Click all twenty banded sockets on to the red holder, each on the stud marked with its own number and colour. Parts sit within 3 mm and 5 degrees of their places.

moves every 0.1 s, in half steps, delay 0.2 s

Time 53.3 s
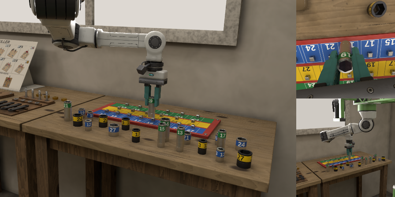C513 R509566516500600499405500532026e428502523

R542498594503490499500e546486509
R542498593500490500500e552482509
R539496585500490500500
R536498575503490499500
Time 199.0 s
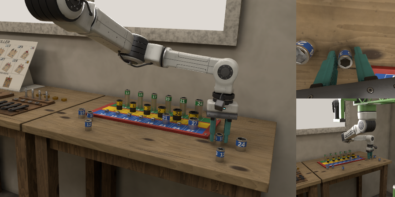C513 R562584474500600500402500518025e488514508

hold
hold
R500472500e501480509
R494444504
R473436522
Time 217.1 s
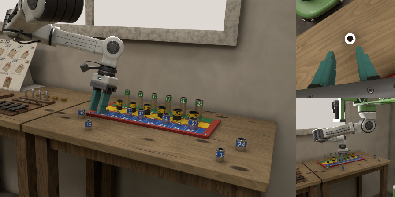C513 R455570497483597484429500571039e384496504

R479546494518500481500
R492550499517500483500
R498546499511500489500
R500536500507500494500
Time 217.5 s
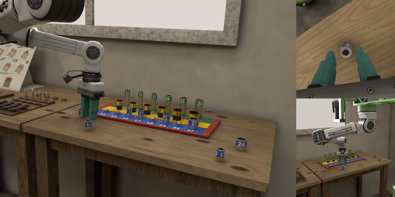C513 R450580496498600499429500571039e371500491

R500520500
R500506500500500500500
hold
R500498500500500500461
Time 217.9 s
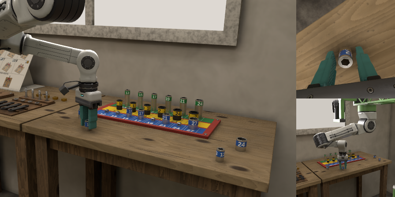C513 R450584496500600500429500571039e370503488

hold
hold
hold
hold
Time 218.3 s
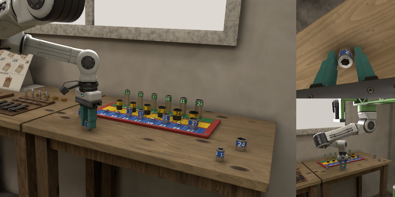C513 R450584496500600500429500571025e370503488

hold
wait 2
R502480511500504500500
R507462528500508500500
R513464558500512500500
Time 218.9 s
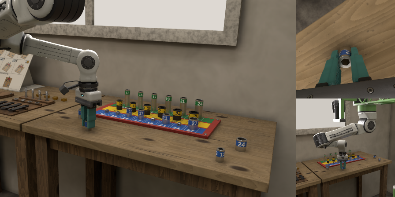C513 R450583496500600500430500571022e370502489

R518478584500516500500
R519484597500518500500
R520486601500520500500
R522486602500520500500e537478544
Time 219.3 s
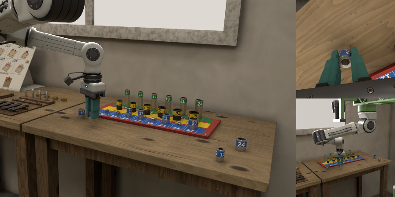C513 R453577510500600500437500578022e375497496

R521486599502520501500
R518486594503518499500
R516490583501516498500
R512502564500512500500
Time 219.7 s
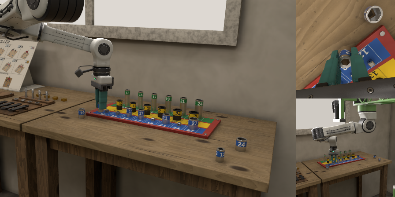C513 R457574531499600500449500586022e383493505

R509510544502508501500
R505510521
hold
R500500500500502500500
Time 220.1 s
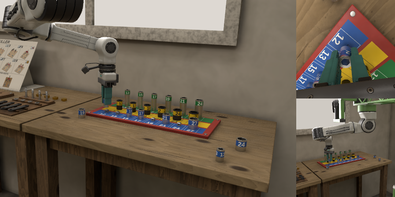C513 R460575544500600500457500590022e388495508

hold
R500498500500500500500
hold
hold
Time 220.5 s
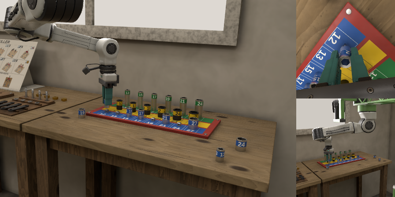C513 R460575544500600500457500590022e389495508

R500502500
R500506500
R501512498e500502500
R501514498e502504501
R500514500e502504501
R500514500
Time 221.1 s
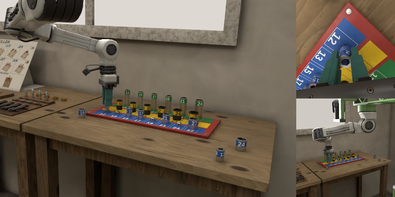C513 R460577544500600500457500590022e389496508

R500514500
R500516500
R500518500
R500516500
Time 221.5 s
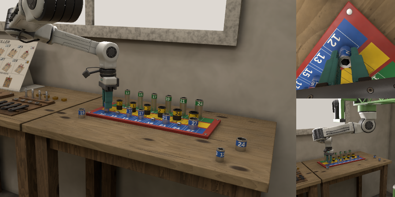C513 R460579544500600500457500590022e389496509

R500518500
R500522500
R500524500
R500526500
R500528500
R500530500
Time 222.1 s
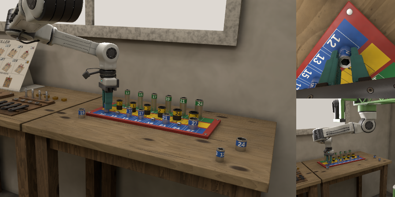C513 R460579544500600500457500590022e390497509

R500530500
hold
hold
R499510502
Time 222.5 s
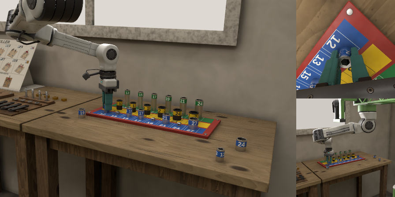C513 R460581544500600500457500590022e390498508

R501498503
R501496503
hold
hold
R500498500
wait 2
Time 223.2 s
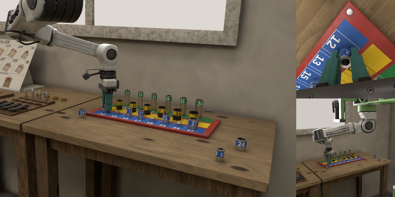C513 R460581544500600500457500590022e389498508

hold
R500500500500500500510
R500500500500500500507
hold
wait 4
